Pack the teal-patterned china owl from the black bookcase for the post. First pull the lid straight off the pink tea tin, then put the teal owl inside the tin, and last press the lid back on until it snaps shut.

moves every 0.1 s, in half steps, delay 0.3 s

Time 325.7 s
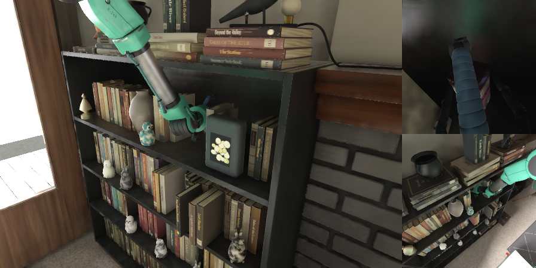C521 R520583529543513589581450468127e430470414

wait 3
R500500500
hold
hold
R500500500500500500493
hold
hold
R500500500500500500504
R500498500
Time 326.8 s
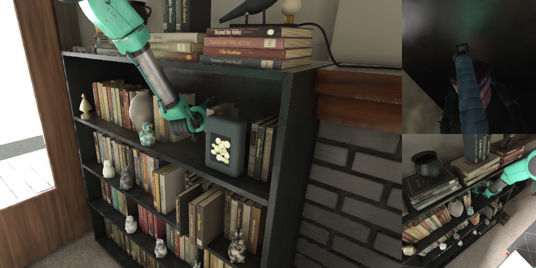C521 R520583529543513589581450468108e430470414

hold
R497494496
R494486490
R489482478
R486484467
R479492459
R477492455
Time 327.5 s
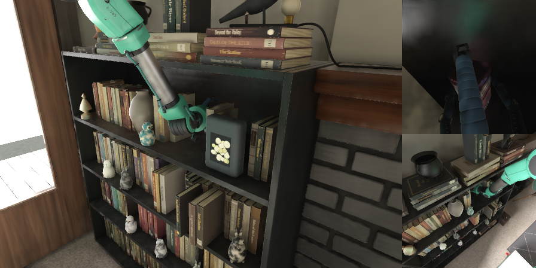C521 R519582528543513589581450468107e430469414

R469496449
R461496442
R452496437
R448496433
R444498431
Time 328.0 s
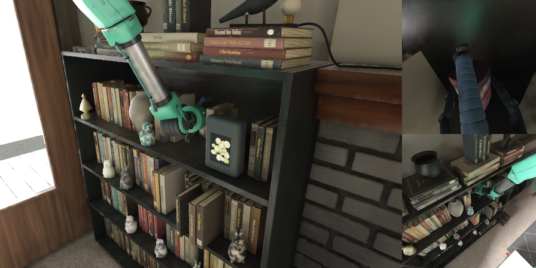C521 R514580518543513589581450468107e427462408

R444498431
R443498434
R441498438
R438500443
R441498454
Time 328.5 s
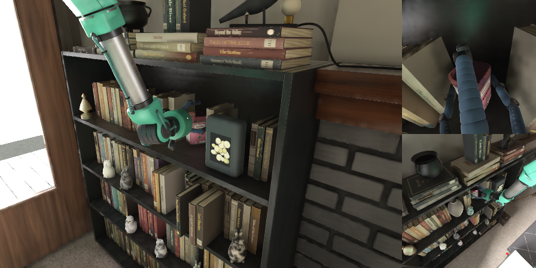C521 R499579498543513589581450468107e422455399

R443500462
R448500467
R455504473
R468502483
R481508489
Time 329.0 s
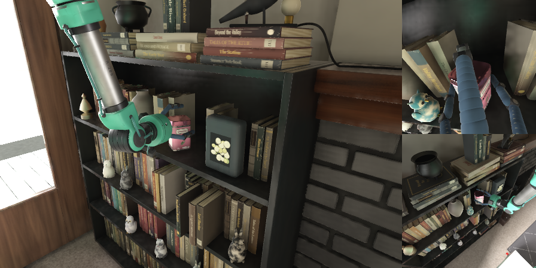C521 R482579484543513589581450468107e416449393

R491514495
R498512499
hold
hold
hold
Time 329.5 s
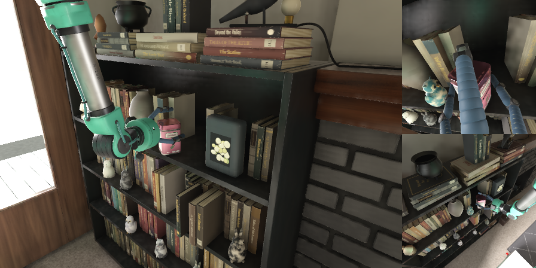C521 R475581479543513589581450468107e415449393

hold
R500500500
R500502500500500500516
R500502500
hold
hold
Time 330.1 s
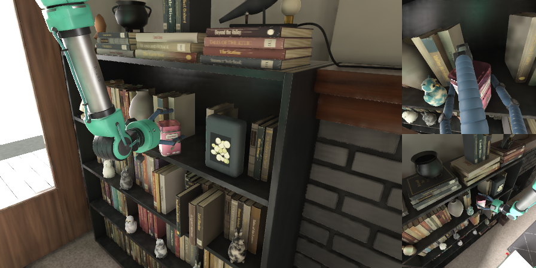C521 R475582479543513589581450468107e415450393

hold
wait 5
R498496495
R489490478
R479486459500500500491
R474484452496502498500
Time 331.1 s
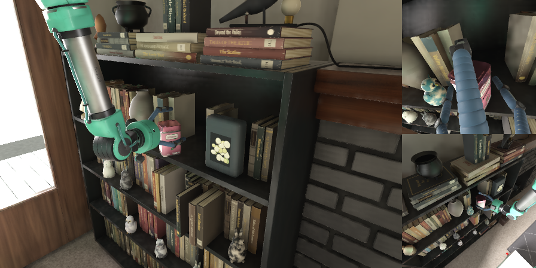C521 R475583479543513589581450468124e415450393

R476486457489504496500
R480490471481510492500
R485494482474514488500
R487496491470516488500
R485496490470518488500
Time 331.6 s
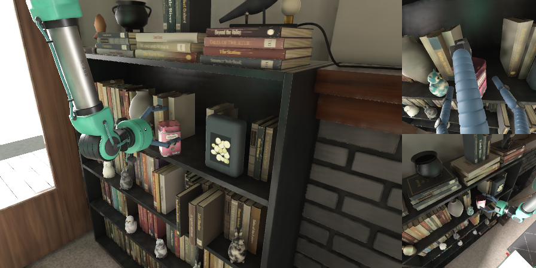C521 R470580470544516588580448469123e411444387

R484496487468518487500
R485496490467516489500
R485494490467516489500
R485496490467516489491
R481500497466514491500
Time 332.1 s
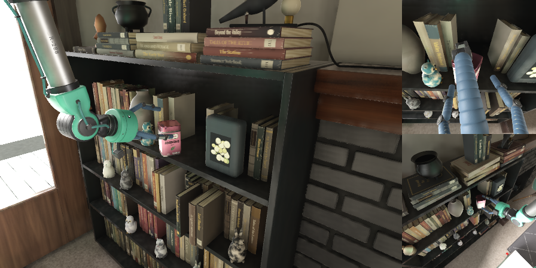C521 R466579466557529576570433473114e396433387

R480502503466510495500
R478504511464506499500
R479504514463504500500
R478504515462502502500
R478506515465502501500
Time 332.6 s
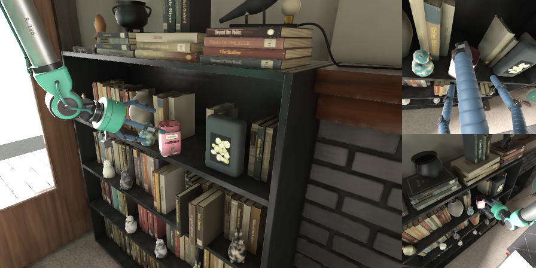C521 R461578464570545555559420490111e383424390

R481506514470502502500
R484506512474502502500
R488502509478502502500
R490502506484500500500
R495500504491500500500
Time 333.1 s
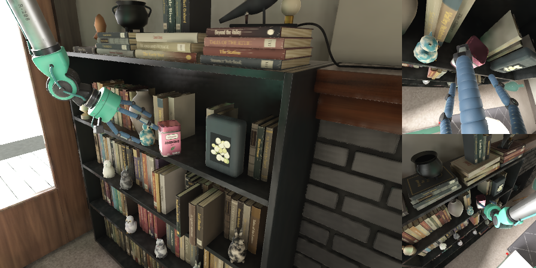C521 R455580467571560536559421515105e377418397

R500500500
hold
hold
R514516503
R530534507
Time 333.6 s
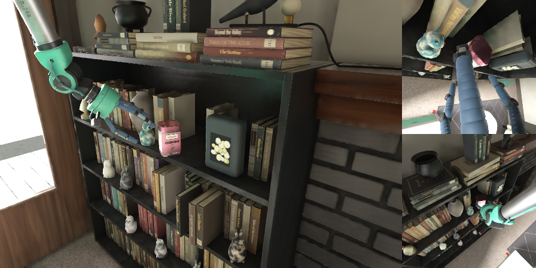C521 R453580469571564528560423524105e377416402

R537544511500498500500
R534538512
R533528511
R533522511
R526516510
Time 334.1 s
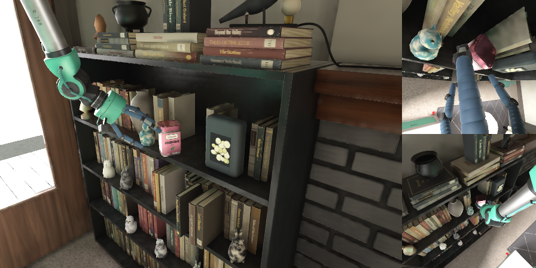C521 R458587470571565528560424524106e382421406

R525512509
R515508506
R504502502
hold
R500498500500500500460
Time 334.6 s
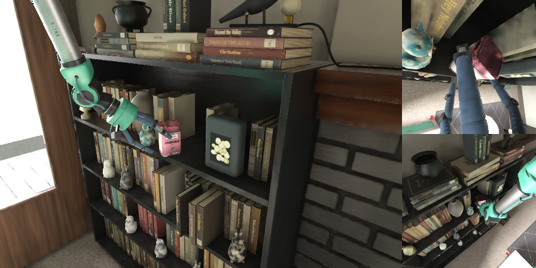C521 R467593473571564529560423524105e388427410

R500500500500500500460
R500498500500500500460
hold
hold
hold
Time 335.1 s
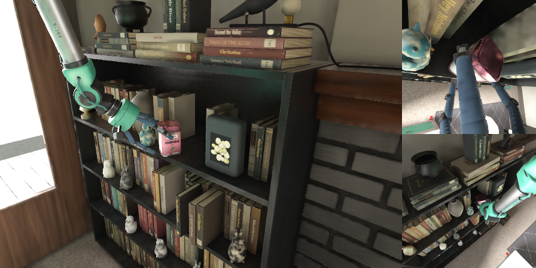C521 R467593473571564529560423524106e389427411

R500500500500500500473
hold
hold
hold
hold
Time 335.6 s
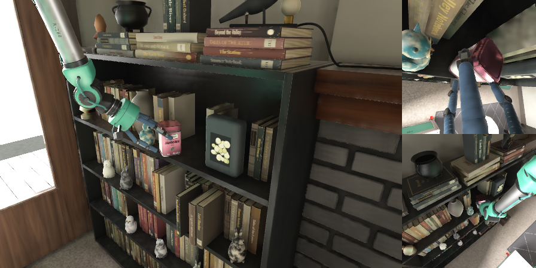C521 R467593473571564529559423524085e389427411

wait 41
R500502500
hold
hold
hold
hold
hold
hold
hold
R498502499497500510500
R496502498492500519500
R495504497489500524500
R496504495491500525500
R497504496491500525500
R496504498489500524500
R496506498493500517500
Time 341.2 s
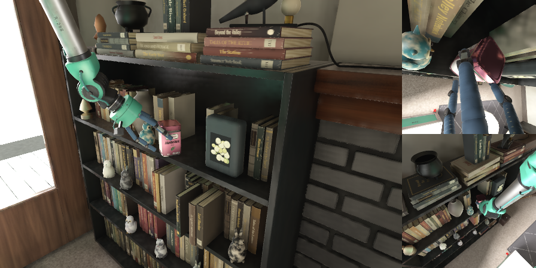C521 R467592473566570526565429527086e389424409

hold
hold
hold
hold
hold
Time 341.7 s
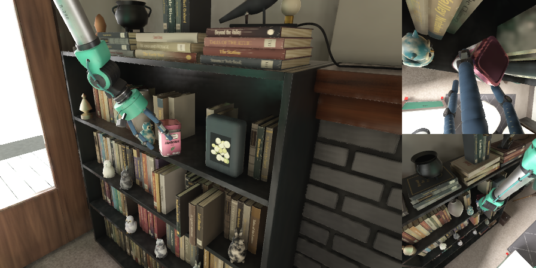C521 R466591473555581522575441530085e392419408

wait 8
R500500500500500500500
hold
hold
hold
hold
hold
hold
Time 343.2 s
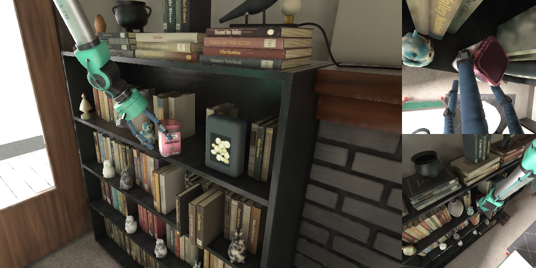C521 R466591473555581522575441530085e392419408

hold
R500500500500500500520
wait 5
R500494500
R504480500498498504500
R509466500
R511462501
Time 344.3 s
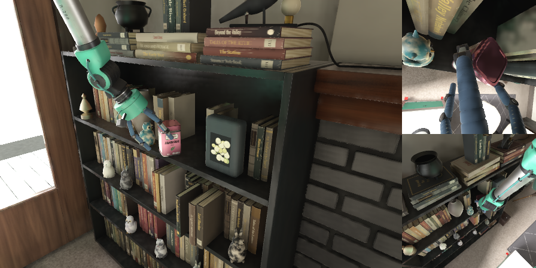C521 R466592473554581522575441530105e392419408

R508466502
R504480502
hold
hold
R500498500500500500460
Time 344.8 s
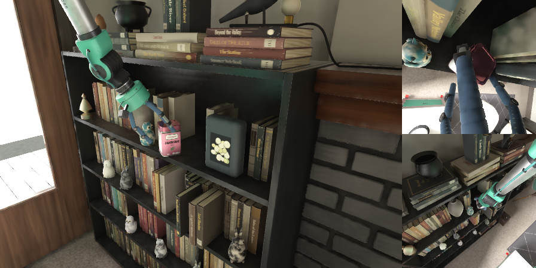C521 R468584473553582522576443531105e391413405

R500498500500500500460
R500500500500500500460
hold
hold
R500500500500500500467
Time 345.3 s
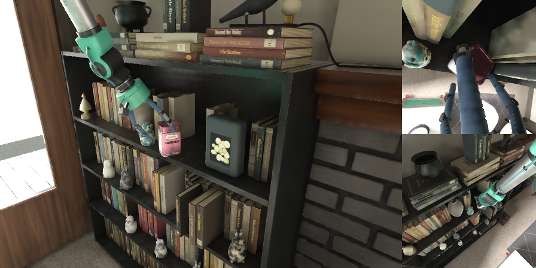C521 R468583474553582522576443532105e391413405

hold
hold
hold
hold
hold
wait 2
